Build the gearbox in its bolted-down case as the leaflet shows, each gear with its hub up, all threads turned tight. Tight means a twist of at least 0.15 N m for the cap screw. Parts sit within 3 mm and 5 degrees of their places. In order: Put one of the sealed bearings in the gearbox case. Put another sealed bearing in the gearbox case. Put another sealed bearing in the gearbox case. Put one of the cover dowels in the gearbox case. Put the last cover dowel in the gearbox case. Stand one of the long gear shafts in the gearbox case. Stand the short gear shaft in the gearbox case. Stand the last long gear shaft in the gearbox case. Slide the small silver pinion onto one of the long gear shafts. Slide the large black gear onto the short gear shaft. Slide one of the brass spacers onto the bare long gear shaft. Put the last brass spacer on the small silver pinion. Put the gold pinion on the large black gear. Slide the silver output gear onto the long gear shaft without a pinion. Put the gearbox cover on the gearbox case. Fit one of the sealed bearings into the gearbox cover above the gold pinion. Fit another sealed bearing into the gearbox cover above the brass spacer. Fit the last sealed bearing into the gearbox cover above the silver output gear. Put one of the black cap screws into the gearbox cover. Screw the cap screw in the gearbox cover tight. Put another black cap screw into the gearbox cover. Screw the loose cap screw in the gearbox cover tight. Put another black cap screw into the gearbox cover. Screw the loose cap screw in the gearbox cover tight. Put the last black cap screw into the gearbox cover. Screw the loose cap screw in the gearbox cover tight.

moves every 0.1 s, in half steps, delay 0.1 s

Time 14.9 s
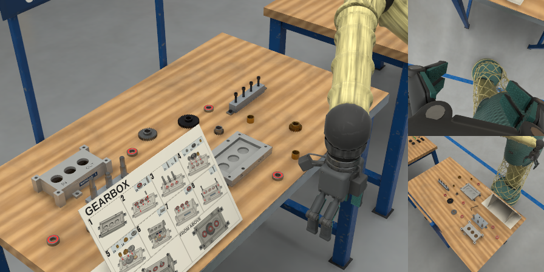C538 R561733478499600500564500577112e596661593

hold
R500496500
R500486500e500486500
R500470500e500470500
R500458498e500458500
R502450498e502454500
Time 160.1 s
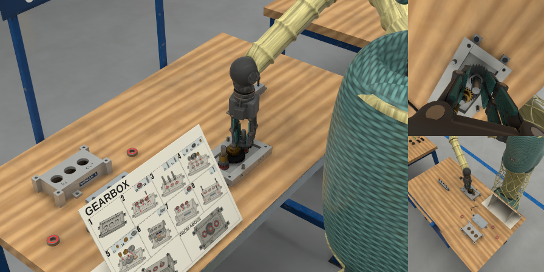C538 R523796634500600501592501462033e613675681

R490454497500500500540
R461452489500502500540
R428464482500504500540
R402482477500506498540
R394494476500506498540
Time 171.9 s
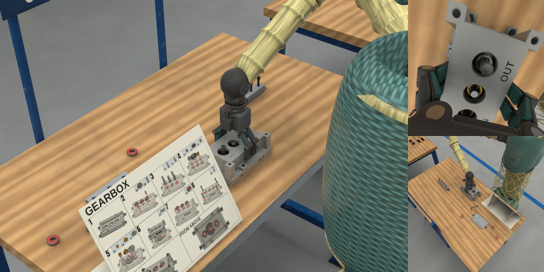C538 R517801626500600500577500436098e600676680

hold
R500498500
hold
hold
R500480498
R500456500
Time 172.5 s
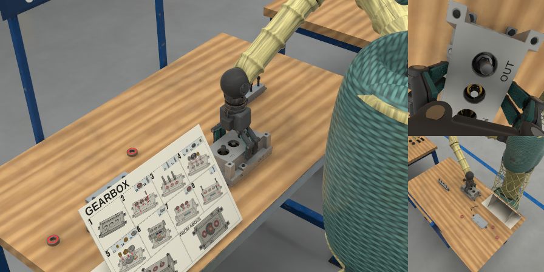C538 R517801626500600500577500436108e600676680

R498440500
R490436501500500500460
R455452505500500500460
R420472509500500498460e447488490
R400492513500500498464e423500485
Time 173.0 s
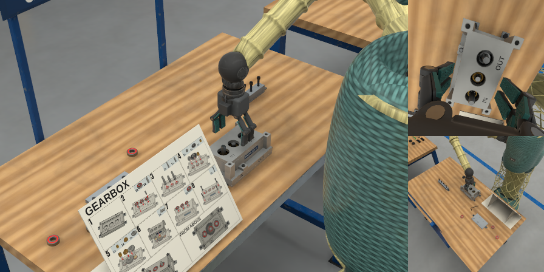C538 R510787627499600500577501437072e598669678

R394502514
R394506514
R394506514
R392508514
R392512514
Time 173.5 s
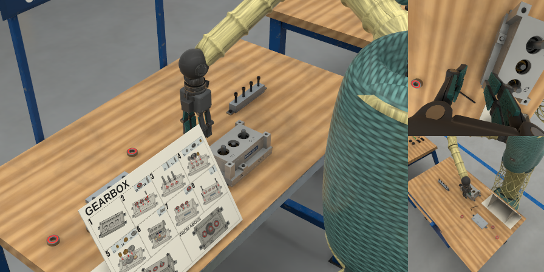C538 R485787630501600500577499436048e579670673

R393518516
R395522516
R396528514
R398530512
R408534514
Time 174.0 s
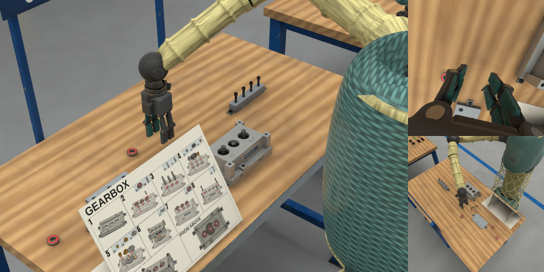C538 R456792634501600500577499437048e557677664

R420532513
R439526509
R457518507
R479510504
R494502501
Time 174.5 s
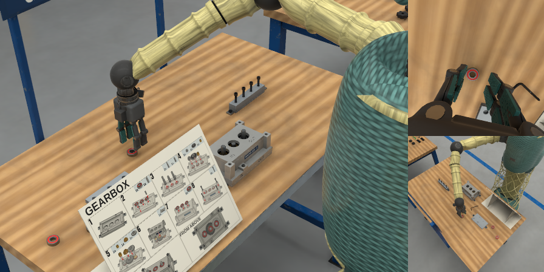C538 R436800637501600500577499437048e541688655

R500500500502500502500
hold
hold
R498516500500500500496
R498530498
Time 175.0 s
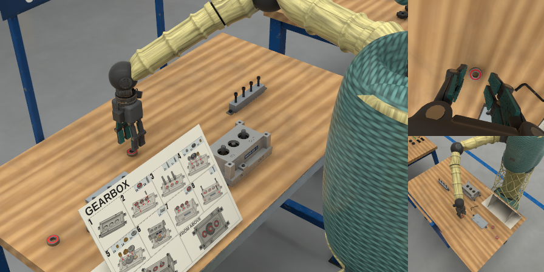C538 R436800637500600500577500437048e541688654

R500536498
R500532500
R500522500
R500512498
hold
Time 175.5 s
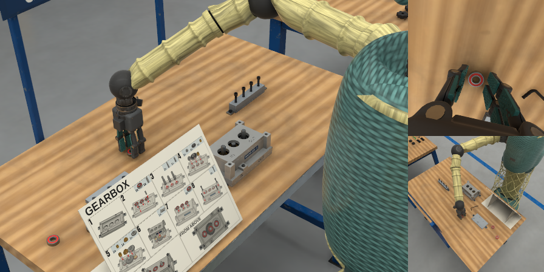C538 R435808637500600500577500437044e540693654

hold
R500500500500500500479
hold
hold
hold
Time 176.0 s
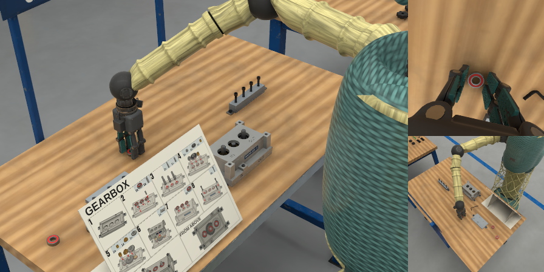C538 R435808637500600500577500437032e539693653

hold
R500498500
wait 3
R513482495
R531464493
R559458491
R586460486500500500500
